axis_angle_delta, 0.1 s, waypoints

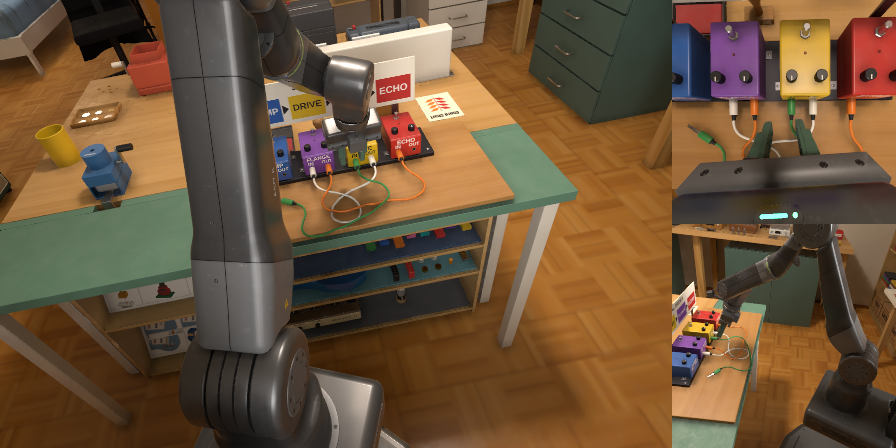R 609 20 95, 31 17 -94, 47 -88 0, 32. Camera -105 -208 631, 66 27 -70, 26 -96 -13

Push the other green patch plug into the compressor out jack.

position: -4.9 1.3 1.8; rotation: -0.02 0.01 1.00 15.8
